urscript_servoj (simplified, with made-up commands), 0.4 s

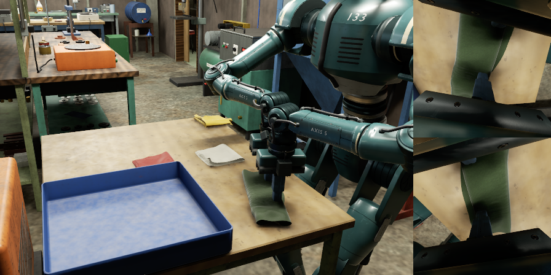R joints 57 15 -90 109 57 -92 25, 307 6 33, 0 -1 -100, 93 -38 0, 0. L joints 56 35 -85 114 59 -88 -35, 352 105 33, 0 0 -100, -92 39 0, 0. Torso joints 435. Base. Camera 891 757 518, -43 -83 -37, -89 45 2
right: servoj([0.9918, 0.2702, -1.5699, 1.8947, 0.9957, -1.6101, 0.4336])
right: rq_move(255)
left: servoj([0.9798, 0.6184, -1.4778, 1.9841, 1.0287, -1.5319, -0.6174])
left: rq_move(255)
set_torso([0.435])
set_base([0.000, 0.000, 0.0000])

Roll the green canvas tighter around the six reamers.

right: servoj([0.9877, 0.2696, -1.5728, 1.8890, 0.9909, -1.6051, 0.4309])
right: rq_move(245)
left: servoj([0.9755, 0.6171, -1.4805, 1.9793, 1.0236, -1.5275, -0.6191])
left: rq_move(252)
set_base([0.000, 0.000, 0.0001])
